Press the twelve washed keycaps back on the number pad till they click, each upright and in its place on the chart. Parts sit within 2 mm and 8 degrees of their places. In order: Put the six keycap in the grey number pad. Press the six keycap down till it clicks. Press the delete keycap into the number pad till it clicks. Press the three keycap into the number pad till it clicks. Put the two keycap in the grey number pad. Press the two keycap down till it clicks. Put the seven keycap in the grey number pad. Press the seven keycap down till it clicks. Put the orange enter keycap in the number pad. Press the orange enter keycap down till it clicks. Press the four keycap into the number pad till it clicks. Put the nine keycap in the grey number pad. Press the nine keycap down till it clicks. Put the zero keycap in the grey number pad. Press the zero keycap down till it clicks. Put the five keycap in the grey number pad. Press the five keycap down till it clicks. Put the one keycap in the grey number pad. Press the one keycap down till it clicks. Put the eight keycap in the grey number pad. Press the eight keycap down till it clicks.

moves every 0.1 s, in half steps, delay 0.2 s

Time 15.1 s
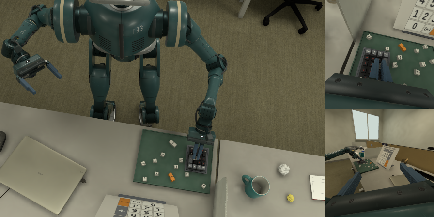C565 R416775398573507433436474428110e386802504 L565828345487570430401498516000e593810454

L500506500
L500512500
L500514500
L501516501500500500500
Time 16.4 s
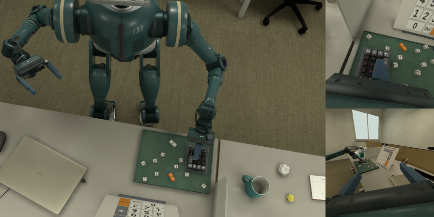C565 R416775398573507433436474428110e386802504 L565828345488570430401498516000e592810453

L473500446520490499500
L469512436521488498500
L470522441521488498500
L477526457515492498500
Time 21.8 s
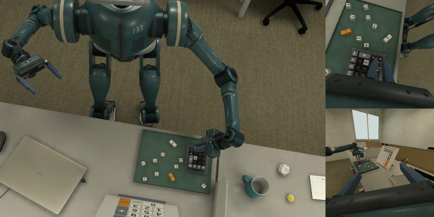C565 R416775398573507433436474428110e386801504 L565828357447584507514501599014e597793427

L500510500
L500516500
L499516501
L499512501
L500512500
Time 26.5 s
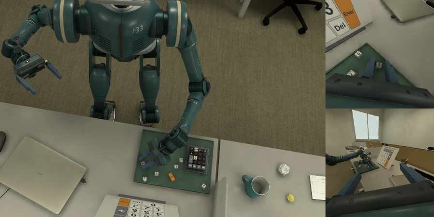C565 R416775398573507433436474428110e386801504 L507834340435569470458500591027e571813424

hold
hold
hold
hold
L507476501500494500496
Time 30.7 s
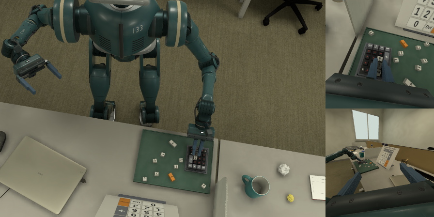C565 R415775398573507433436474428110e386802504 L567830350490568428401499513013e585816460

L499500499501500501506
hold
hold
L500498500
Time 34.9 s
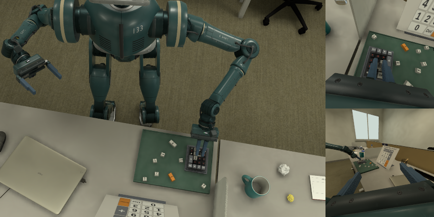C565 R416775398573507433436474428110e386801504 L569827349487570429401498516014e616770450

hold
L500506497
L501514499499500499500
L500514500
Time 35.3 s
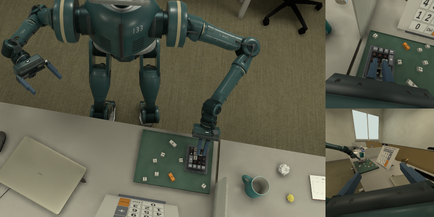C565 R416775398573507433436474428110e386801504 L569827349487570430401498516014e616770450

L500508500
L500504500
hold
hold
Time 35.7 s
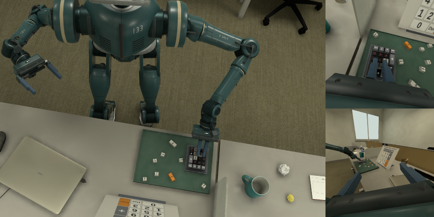C565 R416775398573507433436474428110e386801504 L569829349488569429401498516014e615771450

hold
L500500500500500500510
L500500500500500500505
hold
hold
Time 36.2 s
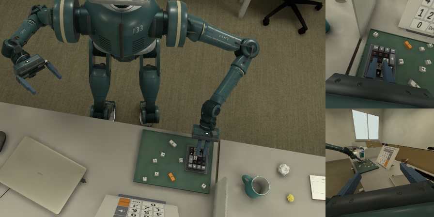C565 R416775398573507433436474428110e386801504 L569829349488569429401498515019e615771450

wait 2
L500496500
L499494501500500500481
L500494500
L500498500
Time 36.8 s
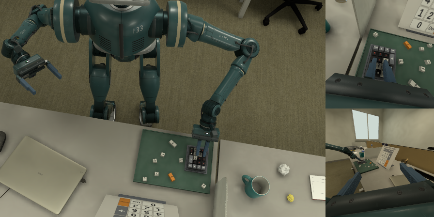C565 R416775398573507433436474428110e386801504 L569829349488569429401498516016e615771450

hold
hold
L500506500
L500512500
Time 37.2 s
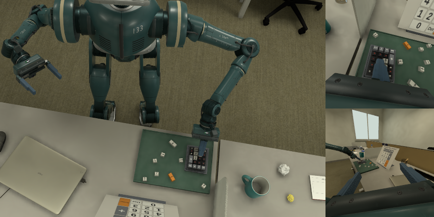C565 R416775398573507433436474428110e386801504 L569829349488569429401498515000e615771450

L500514500
L500516503
L500518503
hold
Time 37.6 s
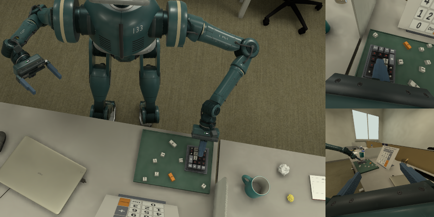C565 R415775398573507433436474428110e386801504 L569830349487568428401498516000e615772450

hold
L503504503
L502492504506502500500
L497484500504510501500
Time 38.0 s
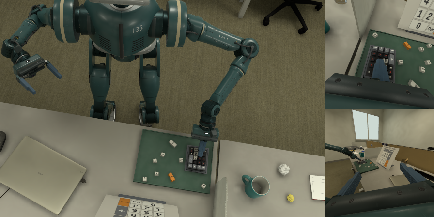C565 R415775398573507433436474428110e386801504 L569830349487569428401498516000e615771450

L491480495503518500527
L481484491504528498500
L467488486504536498500
L457494482504538498500
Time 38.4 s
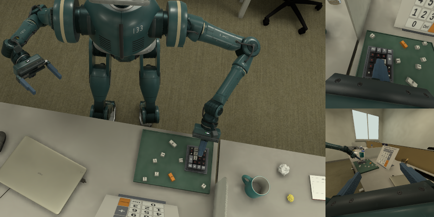C565 R416775398573507432436474428110e386801504 L567826348479571433404498529006e616769449

L451498480506538497500e488516462
L449498478506538497500
L448500480504538498500
L448502480503538497500
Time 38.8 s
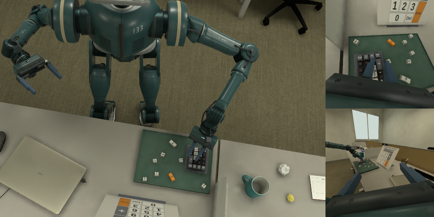C565 R416775398573507432436474428110e386801504 L557825344462574444416499555027e613773441

L449502478504538496500
L448500480504538496500
L450500481504538496500
L451500480503538494500
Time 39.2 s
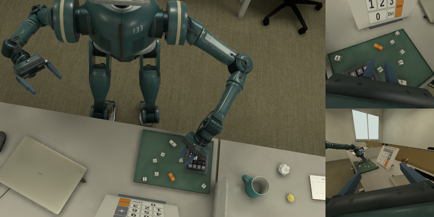C565 R416775398573507432436474428110e386801504 L545825340450576459435499576027e607778430

L451500480501538496500
L451500480501538496500
L451500480503538494500
L450504481503538494500
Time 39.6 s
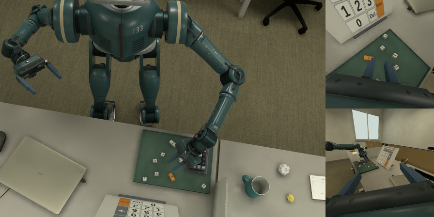C565 R416775398573507432436474428110e386801504 L534825335444579475460500592027e598782418

L451510483503538494500
L458518484500536494500
L465526485500536494500
L475528491500530494500
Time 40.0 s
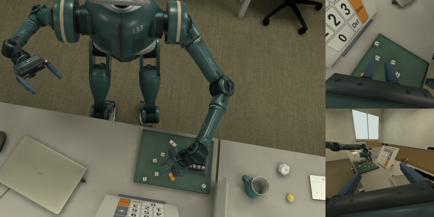C565 R416775398573507432436474428110e386801504 L524828331443582493488500599027e585782405

L484524494498524496500
L494516497
L499504499500504500500
L501500501
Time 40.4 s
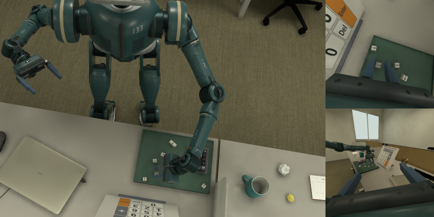C565 R416775398573507432436474428110e386801504 L520833330445583503506501600027e577782399

hold
L500502500
L500506500
L500512500
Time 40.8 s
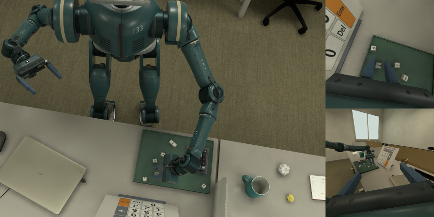C565 R416775398573507433436474428110e386801504 L520833330445583503507501600027e577782399

L500512500
L500508500
L500504500
hold
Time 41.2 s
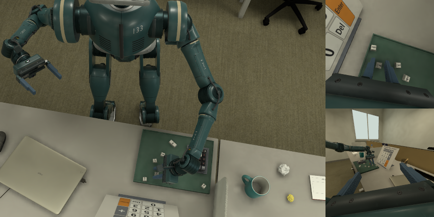C565 R416775398573507433436474428110e386801504 L520835330445583503507501600027e576783400

hold
L500500500500500500483
hold
hold
hold
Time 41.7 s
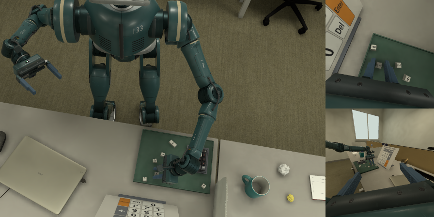C565 R416775398573507433436474428110e386801504 L520835330445583503507501600016e576783400

hold
hold
L500500500500500500496
hold
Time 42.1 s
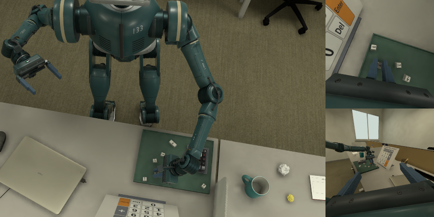C565 R416775398573507433436474428110e386801504 L520835330445583503507501600013e576783400

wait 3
L501476499500486500500
L504454498500472500500
L511452499500466500500
L516466501500464500500
L520480502500462500500
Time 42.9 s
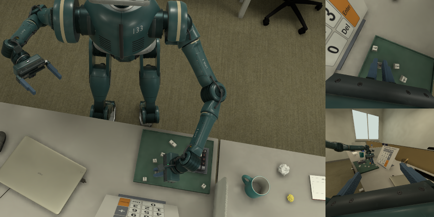C565 R416775398573507433436474428110e386801504 L521829330445583495493501600013e582781403

L523490502500462500500
L526496502500462500500
L527500503500462500500
L527502503500460500500
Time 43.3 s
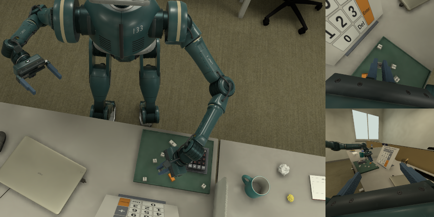C565 R416775398573507433436474428110e386801504 L525825330449583480465501594013e591781409

L527502503500460500500
L526502504500462500500
L527500503500462500500
L527500503500462500500
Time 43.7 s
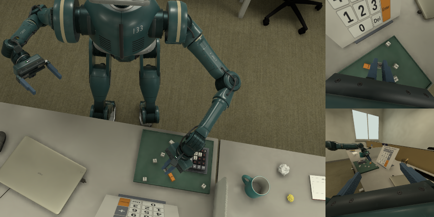C565 R416775398573507433436474428110e386801504 L531825331456583466439500579013e596780415

L527500503500462500500
L526500504500460500500
L526500504500460500500
L527500503500462500500
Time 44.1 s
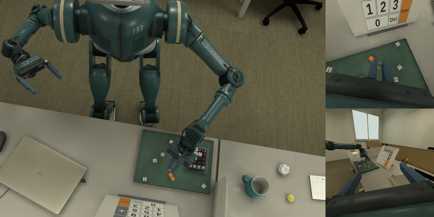C565 R416775398573507433436474428110e386801504 L538825332469583453416500555013e600780419

L529500504500462500500
L529500504500460500500
L527500506500460500500
L526502504500462500500
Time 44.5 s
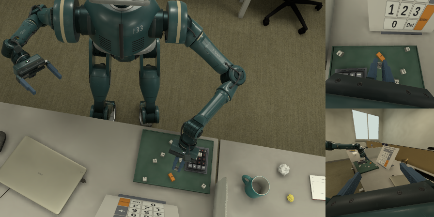C565 R416775398573507433436474428110e386801504 L543825332482583447405499531013e601780421

L526500504500462500500
L527500506500460500500
L527500506501460499500
L527500506501462499500
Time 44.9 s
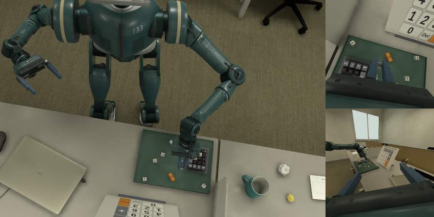C565 R416775398573507433436474428110e386801504 L550825333500583444400498498013e600782421

L527500506500462500500
L526502507500462500500
L526500507500462500500
L527500506499462499500
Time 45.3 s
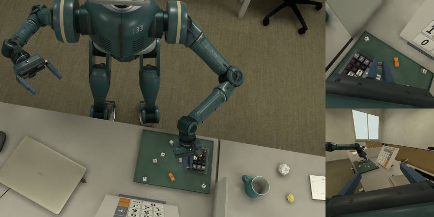C565 R416775398573507433436474428110e386801504 L555825335514583446404498473013e598784420

L527500506499462499500
L526500507500462500500
L527498509500460500500
L526498507500460500500
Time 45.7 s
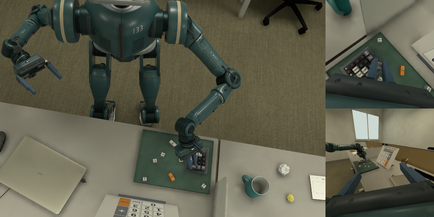C565 R416775398573507433436474428110e386801504 L561825336528583452416498446013e596785418

L526500507500462500500e489496485
L526500507500462500500e495484482
L527500509500462500500e498474479
L527500509500462500500e499472480
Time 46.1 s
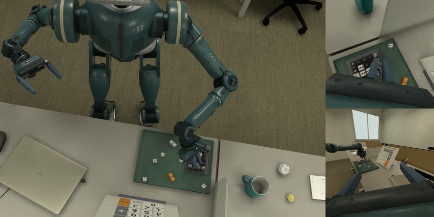C565 R416775398573507433436474428110e386801504 L567825338541584463436498423013e594784415

L526500507500460500500e498472482
L523504507501460501500e493472478
L519508506501462501500e492476479
L513512506500466500500e489484482
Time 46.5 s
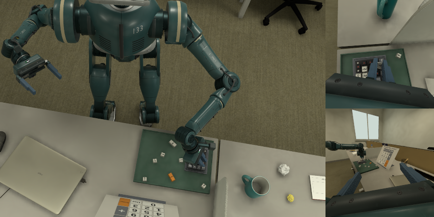C565 R416775398573507433436474428110e386801504 L573825339549584477461498408013e593778410

L507512504500470500500e487494485
L503506503500482500500
hold
hold
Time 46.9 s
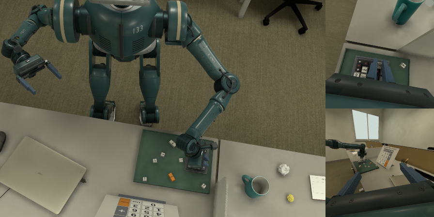C565 R416775398573507433436474428110e386802504 L575828340553584490485498401013e591776407

hold
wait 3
L503502500
hold
hold
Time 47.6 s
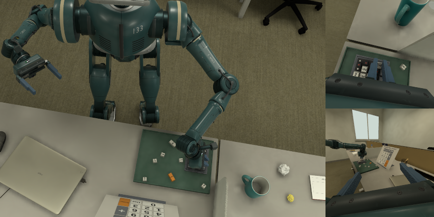C565 R416775398573507433436474428110e386802504 L576828340553584490485498401013e591776407

hold
L497506500
L497512500
L499512501
L500508500
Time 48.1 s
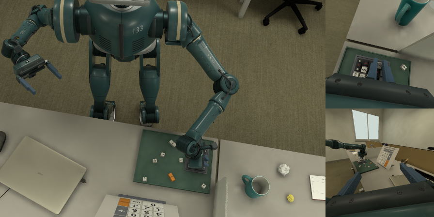C565 R416775398573507433436474428110e386802504 L575829340553584490485498401013e591777407

hold
hold
hold
L500500500500500500510
L500500500500500500506
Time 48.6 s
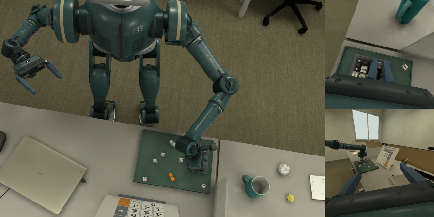C565 R416775398573507433436474428110e386802504 L575830340553584490485498401013e590777407

hold
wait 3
L500498500
L499494501500500500480
hold
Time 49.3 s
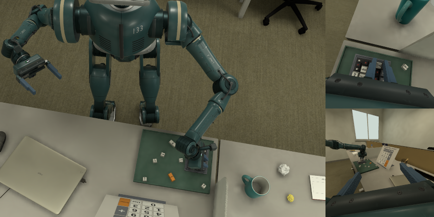C565 R416775398573507433436474428110e386802504 L575830340553584490485498401019e590777407

hold
hold
hold
L500504500
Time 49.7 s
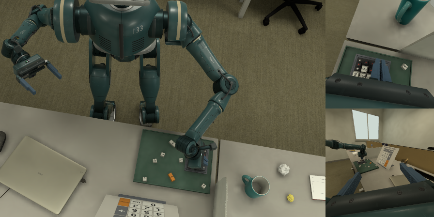C565 R416775398573507433436474428110e386802504 L575830340553584490485498401000e591777407

L500510500
L500514500
L500516500
L500516500
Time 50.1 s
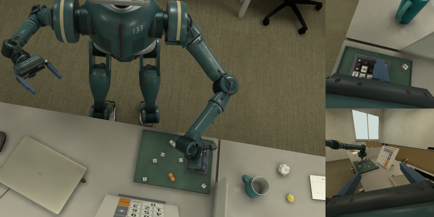C565 R416775398573507433436474428110e386802504 L575830340553584490485498401000e590778407

hold
hold
L500504500
L499492499501502501500
L497484497501512501500
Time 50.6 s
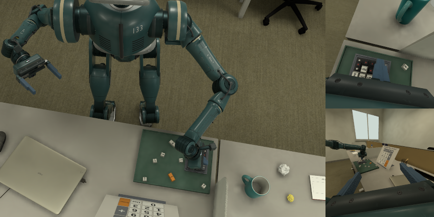C565 R415775398573507433436474428110e386802504 L575831340553584490485498401000e590778407

L497480497499526501540
L493484496499534501540
L487490491500538500540
L481494488500538500537
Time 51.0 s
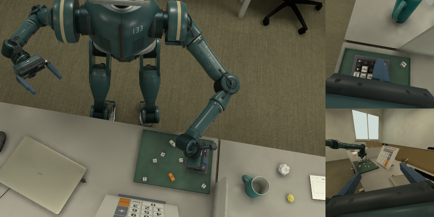C565 R416775398573507433436474428110e386802504 L575827340551584483472498404005e594776409

L478496488500538500500
L478498488500540500500
L478500488500540500500
L477502490500538500500
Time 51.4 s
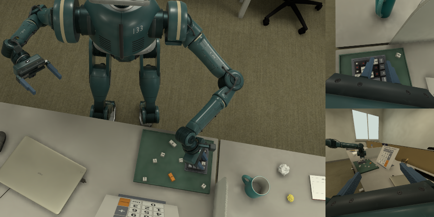C565 R416775398573507433436474428110e386802504 L570826338544584469445498416041e596774412

L477502490500538500500
L478500488500538500500
L477500490500538500500
L477500490501538501500
